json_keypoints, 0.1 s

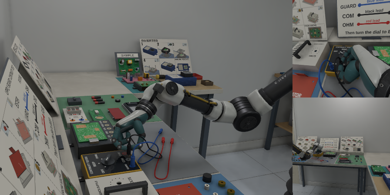R 618 -277 923, 13 66 -74, 99 -16 2, 2, tips 17 34 106, 18 58 108, 6 45 64, -10 43 56, -22 42 51. Base. Camera 858 456 1328, -35 -89 -29, -94 35 6
{"arm": {"points": [602.9, -356.5, 1011.6, 607.2, -275.2, 922.8, 628.8, -278.7, 923.3], "thumb": [17.4, 34.5, 106.2], "index": [18.3, 57.6, 108.2], "middle": [6.4, 45.2, 63.5], "ring": [-9.9, 43.1, 56.2], "little": [-21.9, 42.0, 51.1]}, "base": [0.0, 0.0, 0.000]}

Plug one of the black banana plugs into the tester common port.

{"arm": {"points": [603.1, -356.4, 1007.6, 608.0, -275.3, 918.8, 628.3, -278.5, 919.3], "thumb": [17.8, 37.7, 105.1], "index": [18.7, 53.5, 106.1], "middle": [6.4, 44.4, 63.2], "ring": [-10.0, 43.3, 56.1], "little": [-21.5, 42.0, 51.0]}, "base": [0.1, 0.0, 0.000]}
